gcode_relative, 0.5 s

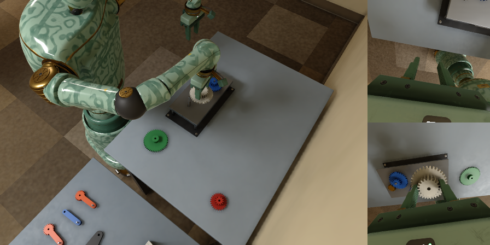R 551 -38 1001, -1 0 -100, -29 -96 0, 53. L 434 270 986, 0 0 -100, -41 -91 0, 46. Base. Camera 633 -598 1803, -13 45 -88, 97 26 -1

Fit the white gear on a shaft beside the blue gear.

T1 G91 G1 X-16.1 Y84.2 Z-19.2 A0.0 B0.1 C4.7 S42.8
